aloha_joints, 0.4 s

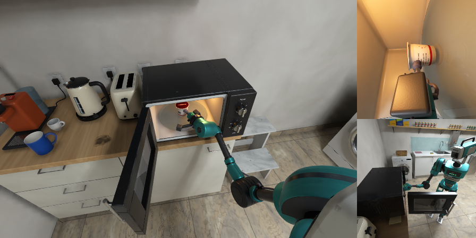R joints 45 10 33 85 -163 28 -127, 596 -449 957, 90 -43 -10, -20 -19 -96, 0. Torso joints 436. Camera 215 81 1492, 47 -57 -67, -80 -59 -5
[0.781, 0.178, 0.584, 1.480, -2.838, 0.491, -2.210, 0.00, 0.436]

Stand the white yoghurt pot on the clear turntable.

[0.785, 0.179, 0.586, 1.475, -2.838, 0.500, -2.208, 1.00, 0.436]
